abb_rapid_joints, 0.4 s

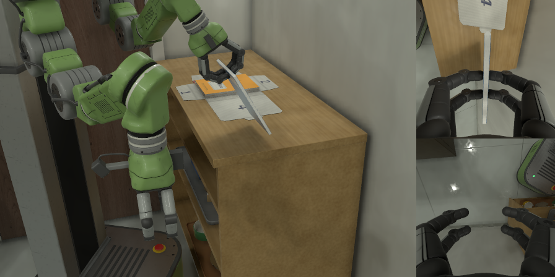R joints 40 0 60 55 116 152 -41, 428 -493 75, 0 0 -100, -45 89 0, 55, tips 18 -35 135, 18 35 135, -18 36 136, -18 -36 136. L joints -44 -25 85 64 91 145 1, 454 2 178, 44 24 -86, 75 42 50, 3, tips 18 9 129, 18 -10 127, -18 -10 127, -18 9 128. Torso joints 652. Base. Camera 694 -1083 545, -25 86 -44, 97 25 -5
T_ROB_R: MoveAbsJ [40.3,-0.3,59.8,54.7,116.3,152.1,-40.8], vmax, fine, tool0;
T_ROB_R: g_MoveTo 54.7;
T_ROB_R: Set_thumb [18.0,-35.2,135.4];
T_ROB_R: Set_index [18.4,35.5,135.4];
T_ROB_R: Set_middle [-18.4,35.6,135.7];
T_ROB_R: Set_ring [-18.4,-35.6,135.5];
T_ROB_L: MoveAbsJ [-44.3,-24.9,85.4,63.7,90.9,145.2,0.7], vmax, fine, tool0;
T_ROB_L: g_MoveTo 3.1;
T_ROB_L: Set_thumb [18.3,8.9,128.6];
T_ROB_L: Set_index [18.4,-10.2,126.8];
T_ROB_L: Set_middle [-18.4,-10.2,127.1];
T_ROB_L: Set_ring [-18.4,9.3,128.1];
Set_torso [651.8];
Set_base [0.0,0.0,0.0];

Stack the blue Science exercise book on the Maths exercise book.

T_ROB_R: g_MoveTo 54.6;
T_ROB_R: Set_thumb [18.0,-35.8,136.2];
T_ROB_R: Set_index [18.4,35.2,135.3];
T_ROB_R: Set_middle [-18.4,35.3,135.8];
T_ROB_R: Set_ring [-18.4,-35.6,135.6];
T_ROB_L: MoveAbsJ [-44.4,-24.9,85.9,63.4,90.4,145.6,0.3], vmax, fine, tool0;
T_ROB_L: g_MoveTo 0.0;
T_ROB_L: Set_thumb [18.4,0.2,123.1];
T_ROB_L: Set_index [18.4,2.6,119.7];
T_ROB_L: Set_middle [-18.4,2.5,119.5];
T_ROB_L: Set_ring [-18.4,-5.7,118.0];
